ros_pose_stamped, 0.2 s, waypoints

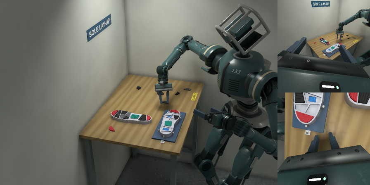R 311 -363 64, 13 35 -93, 93 -38 -2, 33. L 427 207 341, 18 -98 -7, -94 -15 -31, 110. Base. Camera 1263 1256 1179, -37 -79 -49, -89 45 -4
right_pose: {position: {x: 0.3114, y: -0.3628, z: 0.0644}, orientation: {x: -0.816, y: -0.547, z: -0.151, w: 0.111}}
right_gripper: {position: 0.0334}
left_pose: {position: {x: 0.4269, y: 0.2066, z: 0.3409}, orientation: {x: 0.481, y: -0.552, z: 0.585, w: 0.350}}
left_gripper: {position: 0.1100}
base: {forward: 0.0000, left: 0.0000, turn_left: 0.000}

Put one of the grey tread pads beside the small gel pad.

right_pose: {position: {x: 0.3087, y: -0.3710, z: 0.0635}, orientation: {x: -0.860, y: -0.478, z: -0.154, w: 0.095}}
left_pose: {position: {x: 0.4269, y: 0.2067, z: 0.3407}, orientation: {x: 0.481, y: -0.551, z: 0.585, w: 0.350}}
base: {forward: 0.0000, left: 0.0002, turn_left: 0.000}
